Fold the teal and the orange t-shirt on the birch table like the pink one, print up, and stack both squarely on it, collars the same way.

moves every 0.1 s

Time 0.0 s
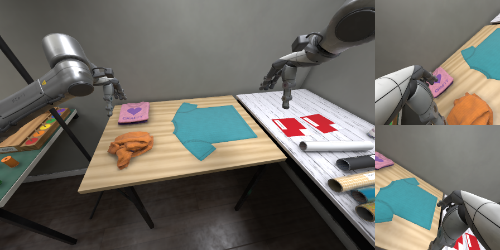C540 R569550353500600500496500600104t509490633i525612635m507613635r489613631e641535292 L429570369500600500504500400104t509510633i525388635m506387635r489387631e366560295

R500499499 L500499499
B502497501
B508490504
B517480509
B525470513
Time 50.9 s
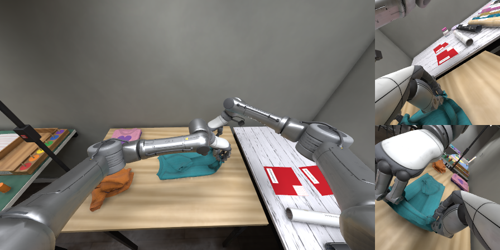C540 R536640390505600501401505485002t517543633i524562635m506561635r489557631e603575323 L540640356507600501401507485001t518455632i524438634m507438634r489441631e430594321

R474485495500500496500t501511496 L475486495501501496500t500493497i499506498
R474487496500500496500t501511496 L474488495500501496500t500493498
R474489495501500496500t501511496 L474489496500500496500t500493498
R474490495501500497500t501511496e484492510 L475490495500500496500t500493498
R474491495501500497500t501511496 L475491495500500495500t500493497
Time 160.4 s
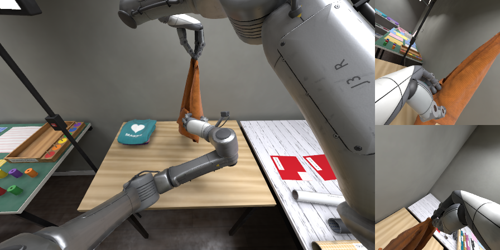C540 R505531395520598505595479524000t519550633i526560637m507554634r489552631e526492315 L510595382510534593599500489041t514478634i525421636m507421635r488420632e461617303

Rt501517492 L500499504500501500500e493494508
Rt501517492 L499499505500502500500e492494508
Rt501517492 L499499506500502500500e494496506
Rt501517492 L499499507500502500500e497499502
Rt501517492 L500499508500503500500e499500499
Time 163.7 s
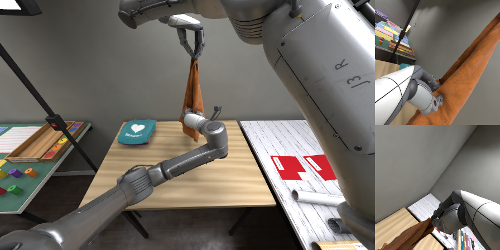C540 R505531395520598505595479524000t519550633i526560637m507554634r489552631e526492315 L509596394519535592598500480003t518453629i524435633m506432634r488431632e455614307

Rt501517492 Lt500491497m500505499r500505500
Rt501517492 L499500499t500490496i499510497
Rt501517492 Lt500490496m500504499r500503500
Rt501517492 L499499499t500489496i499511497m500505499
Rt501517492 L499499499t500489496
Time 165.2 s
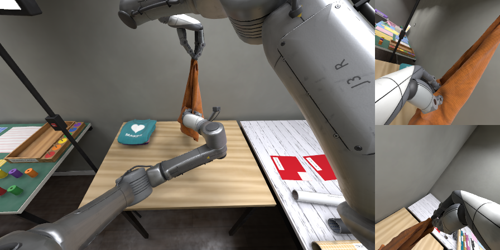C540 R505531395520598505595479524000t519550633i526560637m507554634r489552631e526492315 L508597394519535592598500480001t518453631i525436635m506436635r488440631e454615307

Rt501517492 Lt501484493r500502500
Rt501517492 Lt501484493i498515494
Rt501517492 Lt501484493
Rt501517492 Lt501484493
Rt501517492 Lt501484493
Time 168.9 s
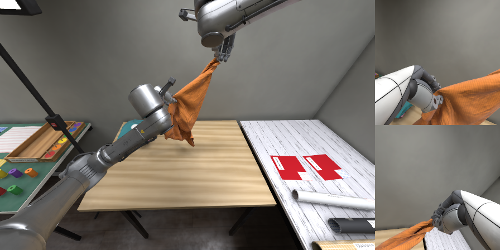C540 R530533395510596527553472580000t519550632i526559637m507554634r489552631e580474303 L484574384554568550559511420000t518454632i525437635m506438635r488442631e412602312

R510503495502489501500t501517492 L495488499500510506500t501483492
R509503495502490502500t501517492 L496487499499510505500t501482492
R508503496502490502500t501516492 L495487500499510505500t501482492
R507503497502490501500t501516492 L495487500500510505500t501482492
R506503497502491502500t501516492e519507496 L495486500500510505500t501482492
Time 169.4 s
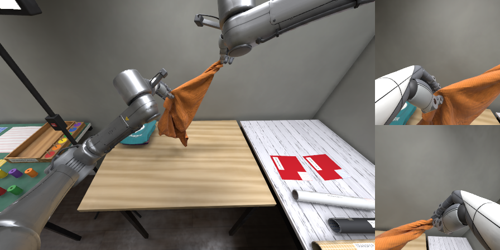C540 R534535393502595533537469588000t519550632i526559636m507554634r489552631e595477300 L482568384555574538541516410000t518454632i524437635m506438635r488442631e405595313

R506503497502491503500t501517493e519507496 L496486499500509505500t501482492
R506502497502491502500t501517493 L496486499500508505500t501482492
R506502497502491502500t501517493 L496486499501507506500t501482492
R505502497502491502500t501516492 L496485500502505507500t501482492
R504503497502492502500t501516492 L496484501502504507500t501482492
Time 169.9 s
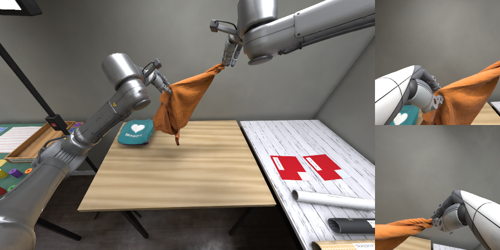C540 R537537393492593535522467592000t519551633i526559636m507554634r489552631e606482296 L479561385551580531525521405001t518454632i524437635m506438635r488442631e400586315

R504503497501493503500t501516492 L496484501502503507500t501482492e495480506
R503502498501493502500t501517492 L497484501503503507500t501482492e496480506
R503502497501493502500t501517492 L497484502503503507500t501482492
R503502497502493502500t501517492 L497484502502503507500t501482492
R502502497502493502500t501517492 L498484502502503506500t501482492
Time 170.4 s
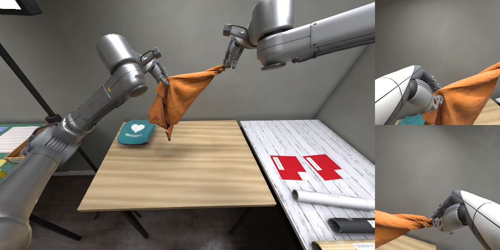C540 R538538392485592536513466593000t519551632i526559636m507554634r489552631e614487294 L477554386543585532517527405000t518454632i524437635m506438635r488442631e398575319

R502503498501494502500t501517492 L498485502502503506500t501482492
R502502498501494501500t501517492 L497485502503503506500t501482492
R502501498501494501500t501517492 L497485502502503505500t501482492
R501502497501495502500t501517492 L497485501502502505500t501482492
R501502498501495502500t501517492 L498485501502502505500t501482492
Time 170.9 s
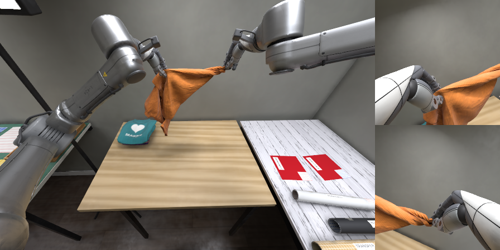C540 R539540391478591536502464593000t519551632i526559636m507554634r489552631e619491293 L476545388534588533508532406000t518454632i524437635m506438635r488442631e398567321

R501501498501495501500t501517492 L498486502502502505500t501482492
R501501498501495501500t501517492 L498487502502502504500t501482492
Rt501517492 L498492500t501482492
Rt501517492 Lt501482492
Rt501517492 Lt501482492
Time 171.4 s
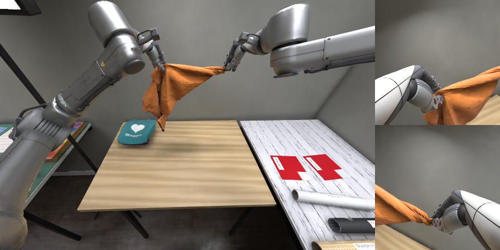C540 R540541391474590535497463593000t519551632i526559636m507554634r489552631e622493292 L475541389530589534504534406000t518454632i524437635m506438635r488442631e398562322

Rt501517492 Lt501482492
Rt501517492 Lt501482492
Rt501517492 Lt501482492
R498499499t501517492 Lt501482492
R497499499t501517492 Lt501482492
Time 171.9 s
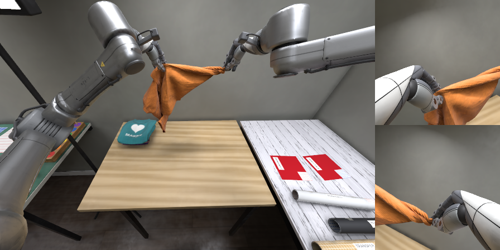C540 R539541391474590535497463593000t519551632i526559636m507554634r489552631e622493292 L475541389530589534504534406000t518454632i524437635m506438635r488442631e398563322

Rt501517492 Lt501482492
Rt501517492 Lt501482492
Rt501517492 Lt501482492
Rt501517492 Lt501482492
Rt501517492 Lt501482492
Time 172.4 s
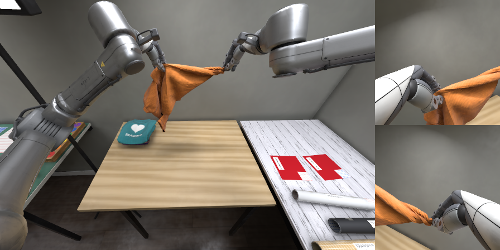C540 R539541391474590535497463593000t519551632i526559636m507554634r489552631e621493292 L475541389530589534504534406000t518454632i524437635m506438635r488442631e398563322

Rt501517492 Lt501482492
Rt501517492 Lt501482492
Rt501517492 Lt501482492
Rt501517492 Lt501482492
Rt501517492 Lt501482492
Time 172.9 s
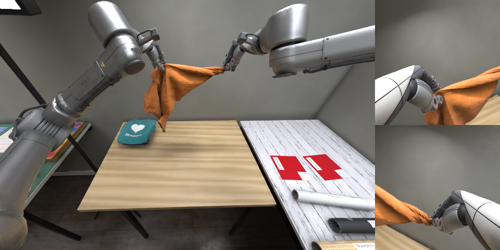C540 R539541391474590535497463593000t519551632i526559636m507554634r489552631e621493292 L475541389530589534504534406000t518454632i524437635m506438635r488442631e398563322

Rt501517492 Lt501482492
Rt501517492 Lt501482492
Rt501517492 L500500498t501482492
R498498499500502499500t501517492 L500504497499499498500t501482492
R497497499500505499500t501517492e489492505 L501509496498498496500t501482492
R496496499499506499500t501517492 L500512496499498495500t501482492
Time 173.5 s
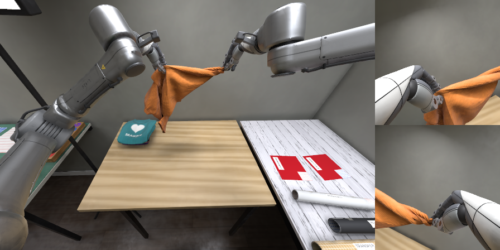C540 R538541391476590536500463593000t519551632i526559636m507554634r489552631e619491293 L475543389532589533506533406000t518454632i524437635m506438635r488442631e398565321

R496496499499506499500t501517492 L500512495499498495500t501482492
R496496499499507498500t501517492 L501513495498498495500t501482492
R496497499499508498500t501517492 L502513495498497495500t501482492
R495496500499508498500t501517492 L503514495498497494500t501482492
R495495500499508499500t501517492 L502515495498497493500t501482492
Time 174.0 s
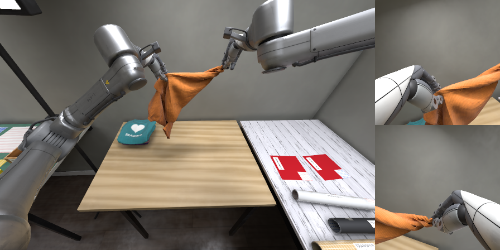C540 R537539392482591537510465593000t519551632i526559637m507554634r489552631e613487295 L477550387538586532513530405000t518454632i524437635m506438635r488442631e399573319

R494496499499508499500t501517492 L502515495498497493500t501482492
R494496499499509498500t501517492 L502515495497497493500t501482492
R493495500498510498500t501517492 L502515496497497493500t501482492e501517494
R492495500498510498500t501516492 L503515496498496492500t501482492e501518493
R492496500498511498500t501516492 L503515496498496491500t501482492
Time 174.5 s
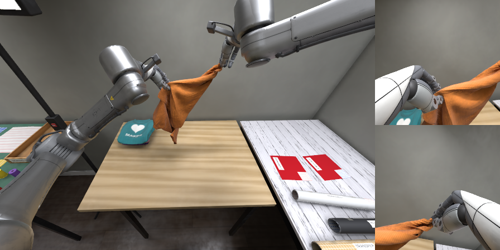C540 R534537392492593536527467591000t519551632i525559637m507554634r489552631e603481298 L479560385549581531524522405000t518454632i524437635m506438635r488442631e399584316

R491496500499511497500t501516492 L503515497497496492500t501482492
R491495500499511497500t501517493 L504514498498494493500t501482492i498515495
R491495500498512498500t501517493e467490508 L505514498500491494500t501482492
R490495500498512498500t501517493 L505514497501490495500t501482492r500501500
R489495500498512498500t501516492 L505513497501490495500t502481492i498515494
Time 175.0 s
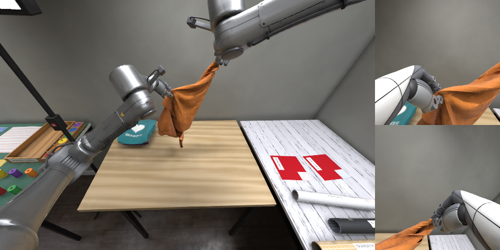C540 R529535393503594533545469584000t519551632i526559637m507554634r489552631e588475302 L481568384555575537539516409000t518454632i524438636m506438635r488443631e404594313

R489495501498512498500t501516492 L506513498500490495500t502481492
R489495501498513499500t501516492 L506513498500490495500t502481492m500507497
R489496501498513499500t501516492 L506513498501490495500t502481492
R489496500498512499500t501516492 L505512498501490495500t502481492
R488496500497511500500t501516493 L505510498501491495500t502481492r500501500
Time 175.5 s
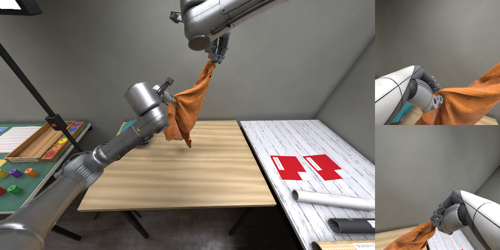C540 R524534394512595527563471572000t519551632i525559636m507554634r489552631e571474305 L484575384554569549557513419000t518454632i524438636m506438635r488443631e412603311

R488496500497511500500t501516493 L506510498500491495500t502481492i498516494
R488496501498511500500t501516493e468504507 L506509498500491496500t502481492e512508498
R488496501498510500500t501516493 L506508498501492496500t502481492
R488496500498509499500t501516493 L505507498501492496500t502480492m500508497
R488497499498509499500t501516493 L505506498500492496500t502480492
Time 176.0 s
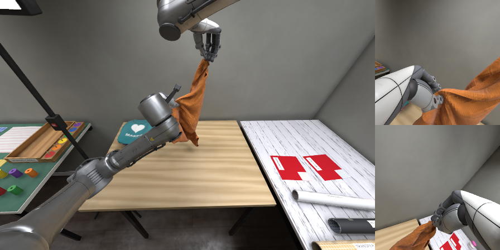C540 R517532395517597519576475560000t519551632i525559636m507554634r489552631e556476309 L487580384551563558570508429000t518454633i525438636m506438635r488444631e419608310

R489498500499509500500t501516492 L505505498500493496500t502480491r500501500
R490498501499508500500t501516492 L504505498501493497500t502480491i498517493m500509496
R491498500499507500500t501516492 L504504499501494497500t502480491
R491497500499507500500t501516493 L504503499500494497500t502480491r500501500
R492497500499507500500t501516493 L504502498500494497500t502480491
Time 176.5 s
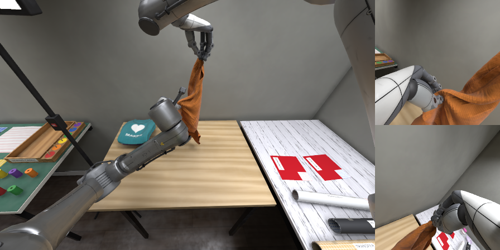C540 R511531395519597514584476548000t519551632i525559636m507554634r489552631e544480311 L489583384548560564579503439000t518454633i526438636m507438636r488444631e425611309

R492498499498506500500t501516493 L504502498501495498500t502480491
R492498500499506500500t501516492 L504502498501495498500t502480491i496516494
R493498500499506500500t501516492 L504501499500495498500t502480491e507500502
R496499499t501516492 Lt502479491
R499499498t501516493 L501499499500499499500t502479491r500501500
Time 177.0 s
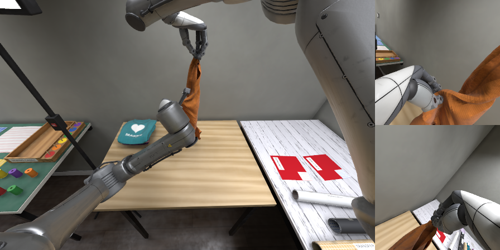C540 R507531395520597509589478540000t519551632i525559636m507554634r489552631e535485313 L490584385544558569584500446000t518454633i525438636m507439636r488445631e430612309

Rt501516493 Lt502479490i497517493
Rt501516493 Lt502479490m499509496
Rt501516493 Lt502479490
Rt501516492 Lt502479491
Rt501516492 Lt502479491
